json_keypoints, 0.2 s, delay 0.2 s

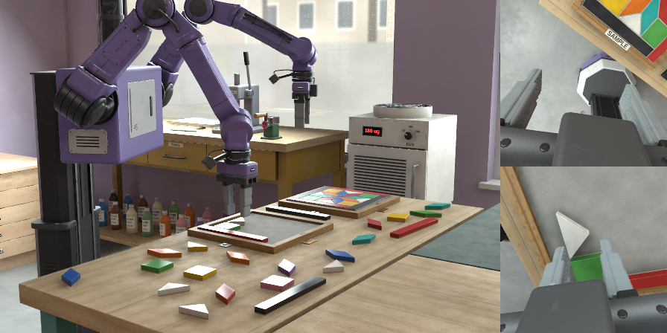R 438 -167 51, 0 0 -100, 90 -43 0, 38. L 530 295 224, 0 0 -100, 0 -100 0, 94. Base. Camera 832 -1747 445, -22 96 -17, 98 22 -1
{"right": {"points": [437.6, -166.6, 170.7, 411.8, -154.2, 50.6, 464.4, -178.9, 50.8]}, "left": {"points": [529.6, 295.3, 343.6, 529.6, 238.1, 223.7, 529.5, 352.1, 223.5]}, "base": [0.0, 0.0, 0.000]}

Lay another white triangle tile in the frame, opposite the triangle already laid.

{"right": {"points": [433.1, -277.3, 182.1, 405.4, -261.1, 62.1, 460.7, -294.2, 62.1]}, "left": {"points": [529.5, 294.3, 343.9, 529.5, 237.3, 223.9, 529.5, 351.3, 223.9]}, "base": [0.2, 0.0, 0.000]}
